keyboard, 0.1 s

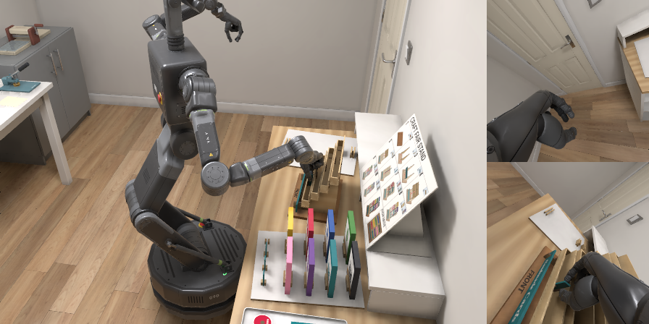R 244 1017 1375, 23 97 0, 30 -7 95, 6, tips 15 32 124, 15 62 125, 7 43 74, -10 41 66, -22 39 59. L -56 767 2172, 1 100 0, -94 0 -35, 16, tips 15 -31 124, 24 -62 126, 6 -63 125, -10 -40 66, -21 -39 60. Base. Camera 1128, -1 57 82, 100 1 0

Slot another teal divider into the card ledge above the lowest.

R> a3 r12 s6 e2 L> x1
